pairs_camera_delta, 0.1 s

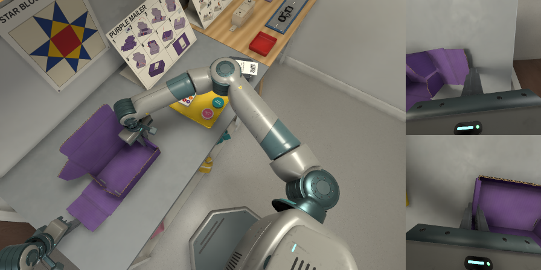R -251 28 952, -2 40 92, -57 75 -34, 9. L -470 327 818, 0 4 100, -59 80 -4, 0. Base. Camera 911, 1 -41 -91

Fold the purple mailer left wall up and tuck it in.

R: position x=-1 y=+5 z=+2 rotation rx=-0.9 ry=+0.2 rz=+0.0 grip=-9 | L: position x=+6 y=-19 z=-12 rotation rx=+10.1 ry=+14.1 rz=-2.4 | base forward=+0 left=+0 turn_left=+0.0
